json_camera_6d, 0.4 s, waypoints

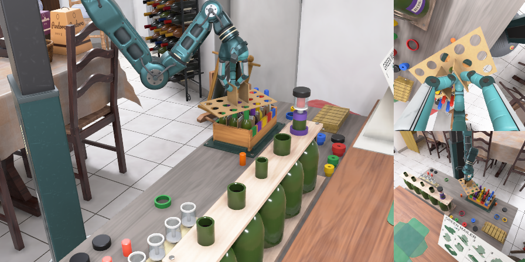R 117 -144 1400, 3 90 44, -84 -21 49, 0, tips 0 -7 152, 9 5 153, -6 4 152. Base. Camera 751, -4 -90 -44
{"arm": {"position": [0.117, -0.144, 1.400], "rotation": [-0.536, 0.389, -0.750, -0.844, -0.210, 0.494], "gripper": 0.000, "thumb": [0.000, -0.007, 0.152], "index": [0.009, 0.005, 0.153], "middle": [-0.006, 0.004, 0.152]}, "base": [0.000, 0.000, 0.000]}

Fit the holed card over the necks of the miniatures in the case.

{"arm": {"position": [0.159, -0.207, 1.500], "rotation": [-0.081, 0.447, -0.891, -0.996, -0.007, 0.088], "gripper": 0.011, "thumb": [0.000, 0.009, 0.142], "index": [-0.014, -0.008, 0.137], "middle": [0.013, -0.007, 0.137]}, "base": [0.000, 0.000, 0.000]}
